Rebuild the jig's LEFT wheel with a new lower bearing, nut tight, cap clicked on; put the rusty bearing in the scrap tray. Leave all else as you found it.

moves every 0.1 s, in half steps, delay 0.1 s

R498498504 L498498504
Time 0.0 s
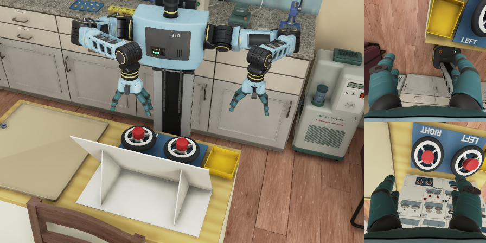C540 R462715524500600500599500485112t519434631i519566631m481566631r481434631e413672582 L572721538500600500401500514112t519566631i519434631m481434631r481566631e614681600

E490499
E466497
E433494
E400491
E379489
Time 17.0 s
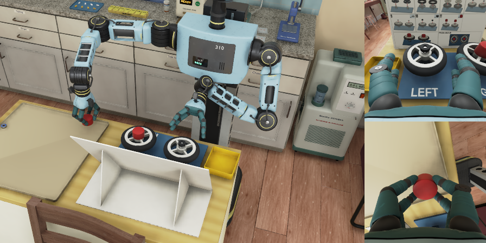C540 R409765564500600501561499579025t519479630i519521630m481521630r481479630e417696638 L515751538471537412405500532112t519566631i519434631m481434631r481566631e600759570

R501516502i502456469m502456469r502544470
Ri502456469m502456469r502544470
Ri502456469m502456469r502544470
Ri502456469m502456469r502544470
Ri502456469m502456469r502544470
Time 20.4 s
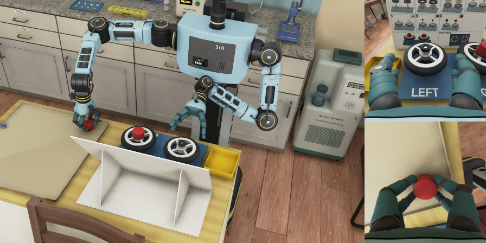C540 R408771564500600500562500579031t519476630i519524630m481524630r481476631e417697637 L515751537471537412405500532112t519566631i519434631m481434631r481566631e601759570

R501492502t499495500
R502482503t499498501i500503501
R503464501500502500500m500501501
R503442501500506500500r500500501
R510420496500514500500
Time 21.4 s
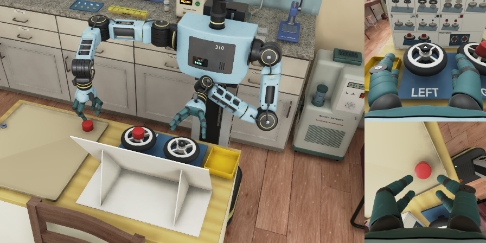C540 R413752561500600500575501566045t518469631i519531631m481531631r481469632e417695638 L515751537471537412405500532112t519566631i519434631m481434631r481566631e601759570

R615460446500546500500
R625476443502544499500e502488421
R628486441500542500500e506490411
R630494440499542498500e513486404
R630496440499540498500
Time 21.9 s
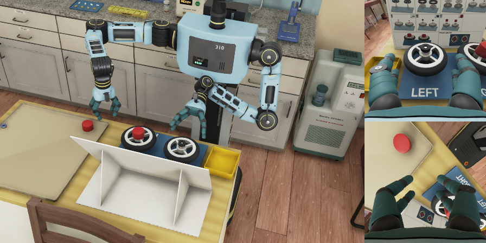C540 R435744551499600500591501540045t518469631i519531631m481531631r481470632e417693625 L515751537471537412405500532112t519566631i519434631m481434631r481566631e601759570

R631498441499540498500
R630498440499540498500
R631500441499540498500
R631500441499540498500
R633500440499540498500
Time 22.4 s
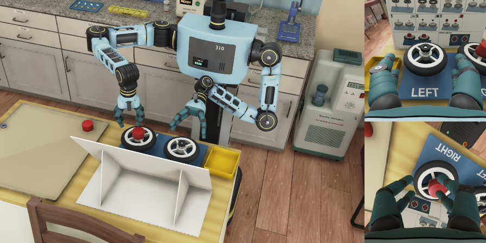C540 R460744538499600500599501514045t518469631i519531631m481531631r481470632e422691604 L515751537471537412405500532112t519566631i519434631m481434631r481566631e600760570

R631500439499540498500
R631500439499540498500
R630500440497540499500
R628502441497540499500
R621502445497538499500
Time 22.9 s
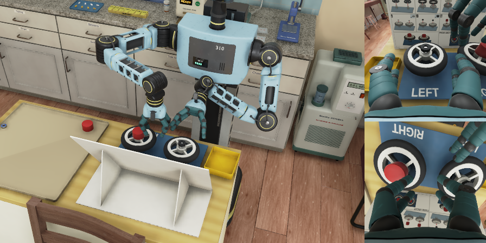C540 R486744526499600501599501486045t518469631i519531631m481531631r481470632e436691583 L516751537471537412405500532112t519566631i519434631m481434631r481566631e600760570

R608504451497534499500
R587504462499526498500
R561502473499518498500
R537502484499512498500
R519500493
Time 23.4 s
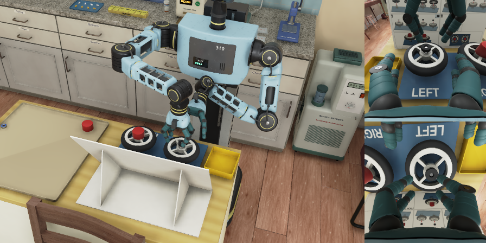C540 R506745517499600501594501466045t518469631i519531631m481531631r481470632e452691570 L516751537471537412405500532112t519566631i519434631m481434631r481566631e600760570

hold
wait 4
R498500501
hold
hold
R499500503
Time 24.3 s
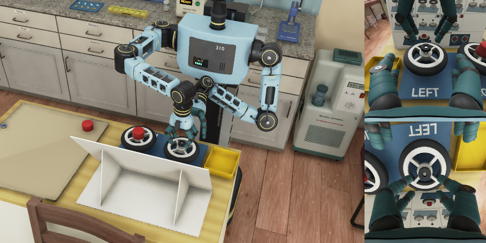C540 R508745515500600500593500463045t518469631i519531631m481531631r481470632e454691569 L516751537471537412405500532112t519566631i519434631m481434631r481566631e600760570

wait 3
R499506503t500504499i500494499m500494499r500506499
R499514503t500515496i500477493m500477493r500523493
R499526503498500501500t500506499i500491498m500491498r500509498
R501534502t500517495i500475491m500475491r500525491
R501534502t500495502i500509503m500509503r500491503
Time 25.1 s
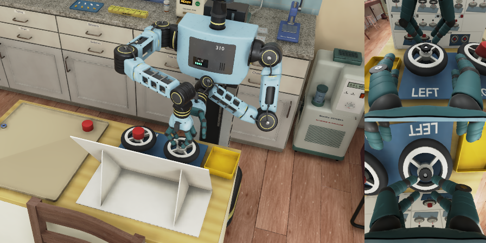C540 R508747516500600500593500463022t518479629i519517628m481517628r481483628e454692570 L516751537471537412405500532112t519566631i519434631m481434631r481566631e600760570

R501530502
R499522503i500517506
Ri500518506
Ri500521507
Ri500523507m500501500
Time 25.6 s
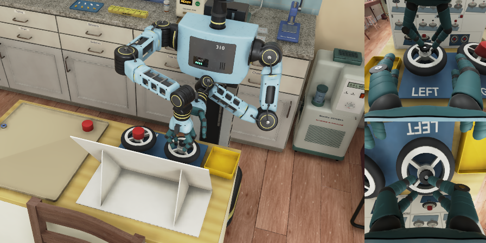C540 R508750516500600500593499463022t518475631i519513626m481525631r481476631e453694569 L516751538471537412405500532112t519566631i519434631m481434631r481566631e600760570

Ri500525507
Ri500527508
Ri500528508
Rt500503500i500518508m500497500r500504500
Rt500505500i500506505m500495500r500505500
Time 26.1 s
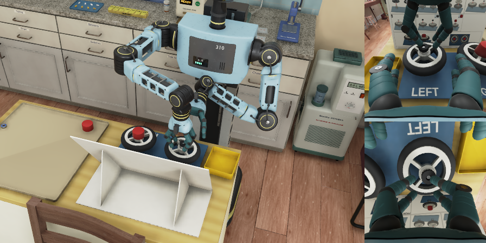C540 R507750516501600500593499463026t518474631i519517627m481525631r481475631e453694570 L516751538471537412405500532112t519566631i519434631m481434631r481566631e600760570

Ri500503504r500505500
Rt500504500i500502504m500495500r500505500
Rt500504500i500503504m500495500r500505500
Rt500504500i500505505m500495500r500505500
Rt501500500i500505505m500495500r500505500
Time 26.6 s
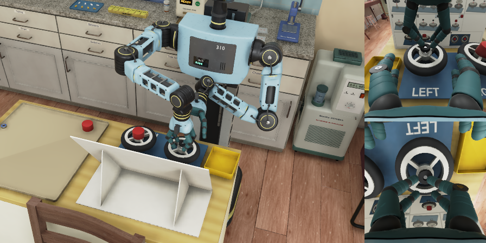C540 R508750515501600500593499463014t518480631i519510626m481519631r481481631e453694570 L516751537471537412405500532112t519566631i519434631m481434631r481566631e600760570

Rm500495500r500505500
Rm500495500r500505500
Rt500501500m500495500r500505500
Rm500495500r500505500
Rm500495500r500505500
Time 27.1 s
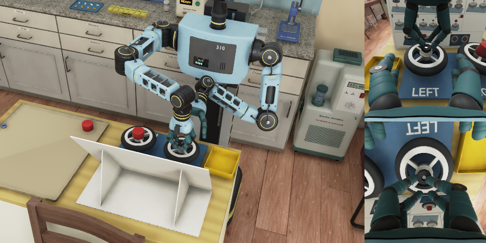C540 R508750515501600500593499463014t519478631i519508625m481512631r481488631e454694569 L516751537471537412405500532112t519566631i519434631m481434631r481566631e600760570

Ri500511506m500495500r500505500
Rm500495500r500505500
Rt500506498i500505504m500495497r500506497
Rt500507498i500503504m500493496r500507496
Rt500507498i500501503m500493496r500508496
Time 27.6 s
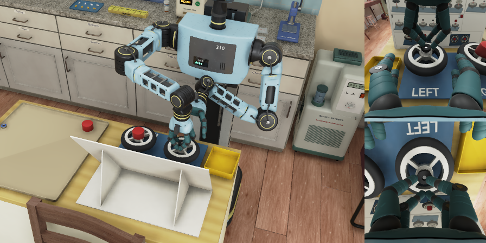C540 R508750516501600500593499463013t519479631i519509625m481507630r481494631e454694569 L516751537471537412405500532112t519566631i519434631m481434631r481566631e600760570

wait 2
R498520501499490503500
R500520500499480503500
R503520501499468503500
R503520501499458503500
R506520501499444503500
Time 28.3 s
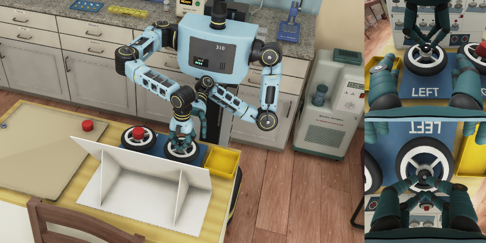C540 R508750515501600500596499473013t519480631i519509625m481506630r481494631e454694569 L516751537471537412405500532112t519566631i519434631m481434631r481566631e600760570

R510518501499426503500
R515518505498398501500
R519518507498372501500e508502495
R521516511498354501500e510500496
R520516513497344502500
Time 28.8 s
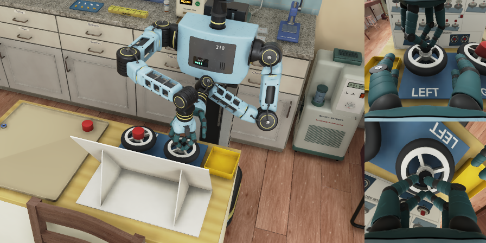C540 R511750516500600501594499533008t520481631i519505624m481506630r481494631e456694568 L516751538471537412405500532112t519566631i519434631m481434631r481566631e600760570

R518516517497340499500
R513516520497340499500
R508516524499340498500
R504516526499340498500
R497516525500340500500
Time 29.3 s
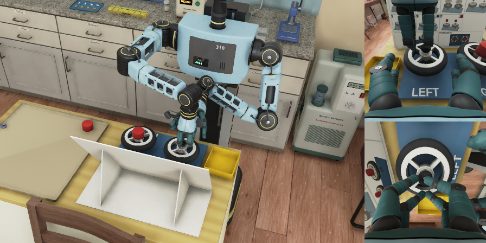C540 R514750519499600500516500599008t520481631i519505624m481506630r481494631e456693568 L516751537471537412405500532112t519566631i519434631m481434631r481566631e600760570

R494516525502338499500
R488516522502340499500
R485516521502340499500
R480516517502340499500
R478514514503338498500
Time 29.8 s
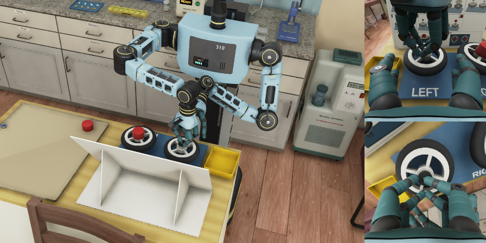C540 R512750523498600498421500561008t520481631i519505624m481506630r481494631e453693570 L516751537471537412405500532112t519566631i519434631m481434631r481566631e600760570

R476514508504338500500
R476514503504340500500
R476514499506340501500
R477514493504340502500
R481514488504340502500
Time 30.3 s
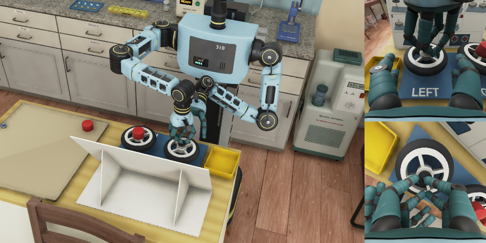C540 R508750524500600498409499458009t520481631i519505624m481506630r481494631e449694572 L516751537471537412405500532112t519566631i519434631m481434631r481566631e600760570

R483514485504340502500
R488514481504340502500
R490514480504342502500
R495514482502362503500
R498514485502386503500
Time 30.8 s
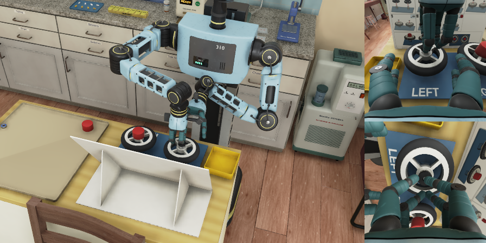C540 R505750520501600499493499400009t520481631i519506624m481506630r481494631e448695572 L516751537471537412405500532112t519566631i519434631m481434631r481566631e600760570

R499514491502426503500
R500514496502458503500
hold
hold
hold
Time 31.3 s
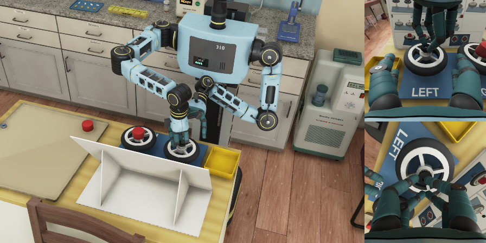C540 R505750518501600500534499406009t520481631i519506624m481506630r481494631e450695571 L516751537471537412405500532112t519566631i519434631m481434631r481566631e600760570

hold
R500500500500500500500
hold
hold
hold
hold
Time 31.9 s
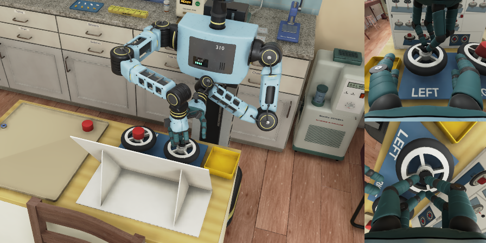C540 R505750518502600500534499406008t519482630i519507626m481506630r481494631e450695572 L516751537471537412405500532112t519566631i519434631m481434631r481566631e600760570

Rt499504499m500493497
R501500502500500500500
hold
Ri500502502
Rt500503499
R501500502
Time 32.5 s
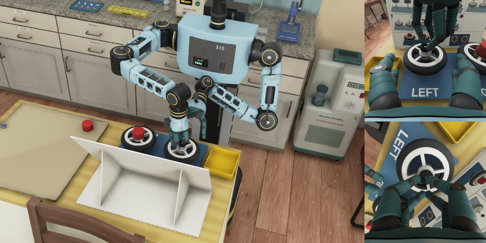C540 R505750518502600500534499406007t519484630i519508627m481506630r481494631e450695572 L516751537471537412405500532112t519566631i519434631m481434631r481566631e600760570

hold
R501500502
Ri500501501
R501502502t500502500i500500501
R498512501499500503500t500499501i500505502m500501499r500499499
R498520504499506506500t500493501i500513503m500513500r500486500
R497522507499528506500t500489501i500518504m500520501r500479501
R496520509500556504500t500489501i500520505m500518501r500481501
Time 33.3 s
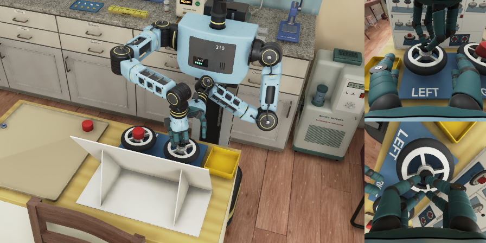C540 R505750518501600499533499406009t519482630i519508626m481512630r481488630e450695572 L516751538471537412405500532112t519566631i519434631m481434631r481566631e600759570

R497518514501594502500i500523506
R497518518501622502500t500498500i500526507r500495500
R501516521501642502500i500528508m500501500r500499500
R504516521504650502500t500501500i500531508
R507516519504652502500i500534508
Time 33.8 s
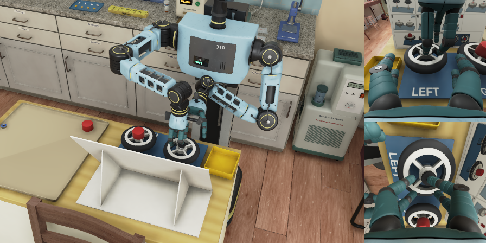C540 R506750522501600498465499406021t519474631i519511625m481526631r481473631e448695573 L516751538471537412405500532112t519566631i519434631m481434631r481566631e601759570

R510516515504654502500i500537507m500499500r500501500
R512518511503654501500i500540507
R511518507503656501500i500543506
R512518504504656500500i500543505
R513520501506656499500i500543505
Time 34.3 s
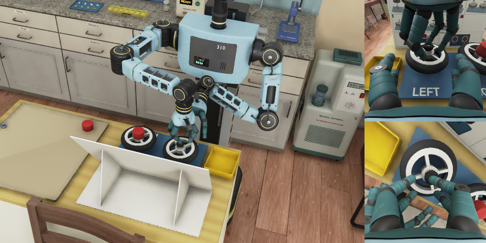C540 R510750524500600497402500482023t519475631i519514627m481526631r481474631e449695572 L516751537471537412405500532112t519566631i519434631m481434631r481566631e601759570

R511520498506656499500i500544504e519502488
R508520497505656497500i500545504
R507518496505654497500i500541503
R507518496503656498500i500543503
R503518493502656496500
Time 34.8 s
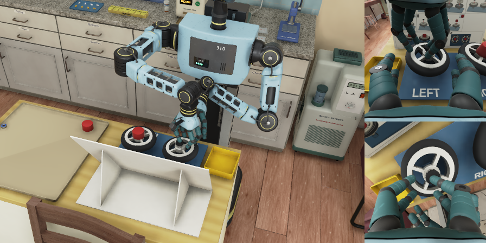C540 R514750521499600498434501575025t519475631i519516628m481526631r481474631e453694570 L516751537471537412405500532112t519566631i519434631m481434631r481566631e600760570

R497518488502656496500i500545502
R495518489501656494500i500547502
R495518492501656497500i500549502
R494516494501656497500i500551501
R494516494500656496500i500552501
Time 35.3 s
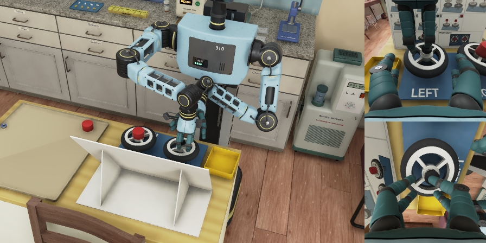C540 R512750517498600500532501595023t519475631i519513627m481526631r481474631e456694568 L515751537471537412405500532112t519566631i519434631m481434631r481566631e600760570

R493516497498656497500i500553500
R493516500498656497500i500555500
R490516504499654498500i500555499
R492516505499650498500i500555499
R494516506497632499500
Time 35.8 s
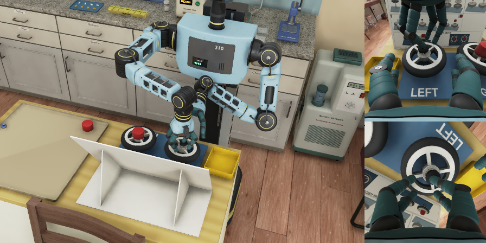C540 R508750515499600500598500521025t519475631i519516627m481526631r481474631e455695569 L515751538471537412405500532112t519566631i519434631m481434631r481566631e600760570

R501516502497606499500
R508516497498570501500
hold
R514516491498518501500
hold
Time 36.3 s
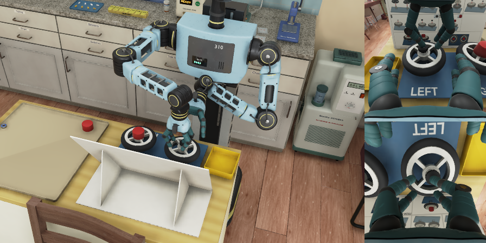C540 R506750517500600501594500466025t519475631i519516626m481526631r481474631e453696570 L515750538471537412405501532112t519566631i519434631m481434631r481566631e601760570

hold
hold
hold
Rt500505500i500530506m500495500r500505500
Ri500510506r500506500
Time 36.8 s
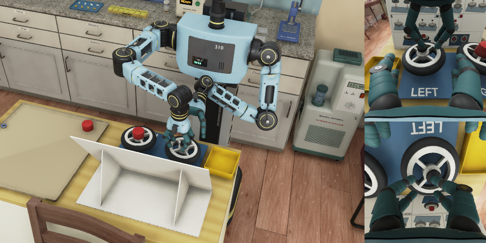C540 R506750516501600501593499464026t519475631i519517627m481525631r481474631e453696570 L515751538471537412405501532112t519566631i519434631m481434631r481566631e601760570

Rt500505500i500505505m500495500
R512514497498498504500t500505500i500504505m500495500r500506500
R509514499498478504500t500505500i500505505m500495500r500505500
R509512499499448503500t500501500i500510506m500498500r500502500
R514512500498412501500t500508497i500500503m500487496r500514495
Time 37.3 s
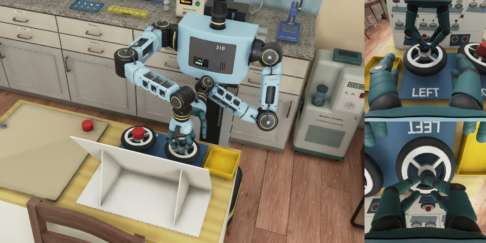C540 R508751515501600500595500469006t519483631i519505624m481518631r481483631e454696569 L516751537471537412405500532112t519566631i519434631m481434631r481566631e600760570

R520510502498380501500t500515494i500491498m500477490r500524489
R523510507498360501500t500518492i500487495m500474487r500527486
R524508511498352501500t500515494i500491497m500485492r500515492
R523508514498348501500t499513495i500494499m500491496r500509496
R521510518498346501500t499511497i500497501m500494498r500506498
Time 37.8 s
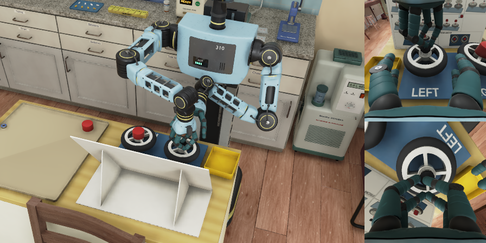C540 R511751516500600500587500549002t520485630i519503624m481506627r481495627e456696568 L516751537471537412405500532112t519566631i519434631m481434631r481566631e600760570

R517510523498346501500t499509497i500500502m500496499r500503499
R512510526498346501500t499507498i500502503m500498500r500501500
R505510527500346500500t499505498i500505504m500501500r500499500
R500510526500346500500t499504499i500507505m500503501r500497501
R493510526500346500500t499503499i500508505m500504501r500496501
